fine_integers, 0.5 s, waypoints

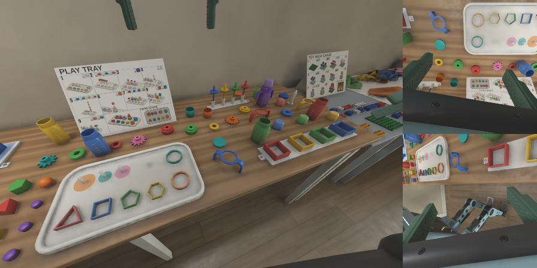R 417 -458 1132, 17 69 -70, 35 -71 -61, 110. L 477 4 1282, 0 0 -100, 0 100 0, 110. Base. Head -7 43. Camera 205 -10 1293, 73 -9 -68, -12 -99 0
41709,-45832,113230,-23585,-3545,-3781,11000,47688,379,128198,21,-31412,1,11000,0,0,0,-1173,7492

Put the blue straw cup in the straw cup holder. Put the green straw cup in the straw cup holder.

54681,-31691,108143,-25886,-6186,-718,11000,47677,393,128189,18,-31405,-3,11000,-3,1,0,-1173,7496
